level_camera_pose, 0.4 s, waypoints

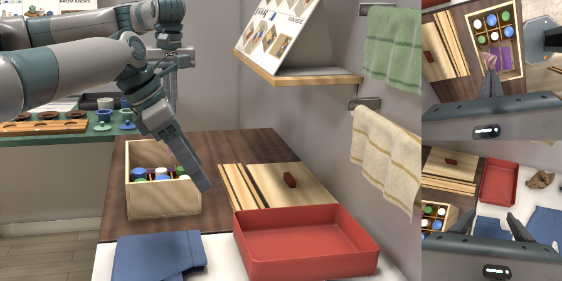R -22 340 733, 49 87 9, 19 0 -98, 90. L -105 323 1085, 0 100 0, -100 0 -9, 2. Base. Camera 532, 0 35 94, 100 0 0
R494585433549587509519500402090 L474581521500600500400500491002 B500500500

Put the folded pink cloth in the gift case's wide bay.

L475596522500600500400500498000
